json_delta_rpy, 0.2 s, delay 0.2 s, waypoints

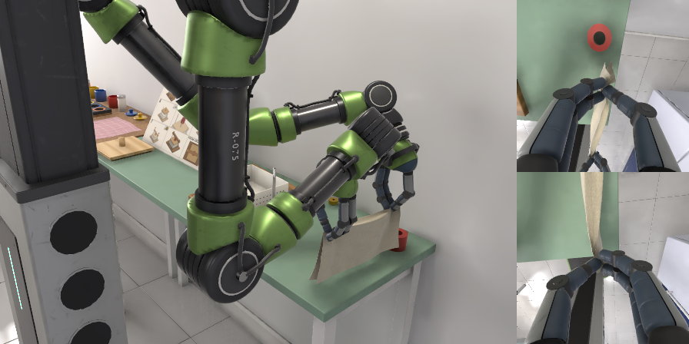R 372 -165 148, 0 0 -100, 0 -100 0, 0, tips 0 -10 145, 12 3 146, -12 4 147. L 573 -166 148, 0 0 -100, 0 -100 0, 0, tips 0 8 146, 12 -4 147, -12 -3 147. Base. Camera -292 -703 631, 60 70 -39, 76 -65 1

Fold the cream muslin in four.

{"right": {"position": {"x": 0.8, "y": 9.7, "z": -22.7}, "rotation": {"roll": -0.2, "pitch": -0.2, "yaw": 0.1}, "thumb": {"thumb_x": 0.0, "thumb_y": 13.5, "thumb_z": -6.2}, "index": {"index_x": 0.0, "index_y": -10.2, "index_z": -4.9}, "middle": {"middle_x": 0.0, "middle_y": -11.1, "middle_z": -4.9}}, "left": {"position": {"x": -0.6, "y": 10.9, "z": -21.9}, "rotation": {"roll": 0.3, "pitch": -0.1, "yaw": -0.2}, "thumb": {"thumb_x": 0.0, "thumb_y": -14.9, "thumb_z": -6.7}, "index": {"index_x": 0.0, "index_y": 9.5, "index_z": -4.6}, "middle": {"middle_x": 0.0, "middle_y": 12.3, "middle_z": -5.9}}, "base": {"forward": -0.6, "left": 0.3, "turn_left": 0.0}}
